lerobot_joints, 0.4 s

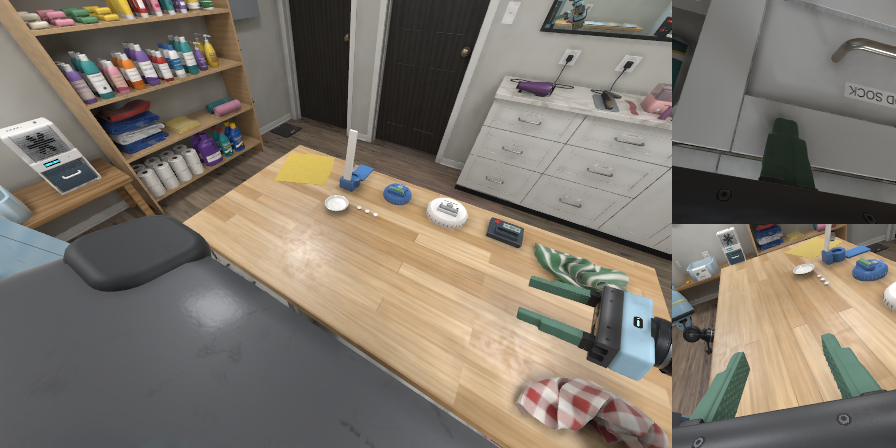R joints 37 27 -7 109 -88 79 -48, 463 -143 1017, 17 92 -34, 98 -18 -2, 68. L joints 33 58 -100 83 -65 -55 149, 288 417 608, 83 0 -56, 0 100 0, 0. Torso joints 473. Base. Head 32 47. Camera 135 42 1393, 58 36 -73, 53 -85 0
{"right_j1.pos": 37.1, "right_j2.pos": 27.3, "right_j3.pos": -7.0, "right_j4.pos": 109.5, "right_j5.pos": -88.3, "right_j6.pos": 79.4, "right_j7.pos": -48.0, "right_grip.pos": 62, "left_j1.pos": 33.1, "left_j2.pos": 57.6, "left_j3.pos": -99.6, "left_j4.pos": 82.8, "left_j5.pos": -65.2, "left_j6.pos": -55.0, "left_j7.pos": 149.0, "left_grip.pos": 0, "t1.pos": 472.9, "forward.pos": 0.0, "left.pos": 0.0, "turn_left.pos": 0.0, "pan.pos": 32.1, "tilt.pos": 46.9}

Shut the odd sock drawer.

{"right_j1.pos": 37.2, "right_j2.pos": 27.4, "right_j3.pos": -7.0, "right_j4.pos": 109.5, "right_j5.pos": -88.3, "right_j6.pos": 79.5, "right_j7.pos": -47.9, "right_grip.pos": 62, "left_j1.pos": 35.1, "left_j2.pos": 57.3, "left_j3.pos": -100.8, "left_j4.pos": 82.3, "left_j5.pos": -64.2, "left_j6.pos": -54.5, "left_j7.pos": 149.0, "left_grip.pos": 0, "t1.pos": 472.4, "forward.pos": 0.0, "left.pos": -0.1, "turn_left.pos": 0.0, "pan.pos": 32.1, "tilt.pos": 47.0}
